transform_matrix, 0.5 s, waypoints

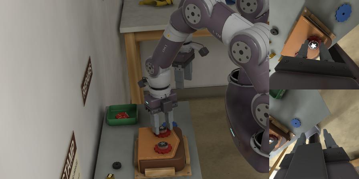R 261 -324 139, 0 -1 -100, -47 -88 0, 62. L 348 -103 84, 0 1 -100, -88 -48 -1, 39. Base. Camera 333 1141 857, 7 -89 -45, -100 -3 -9
right matrix: 0.883 -0.470 0.005 0.261 -0.469 -0.883 -0.006 -0.324 0.007 0.003 -1.000 0.139; gripper: 0.062
left matrix: 0.478 -0.879 0.004 0.348 -0.879 -0.478 0.008 -0.103 -0.005 -0.008 -1.000 0.084; gripper: 0.039
base: 0.000 0.000 0.000

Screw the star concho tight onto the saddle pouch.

left matrix: -0.262 -0.965 0.008 0.349 -0.965 0.262 0.005 -0.102 -0.007 -0.007 -1.000 0.083; gripper: 0.024
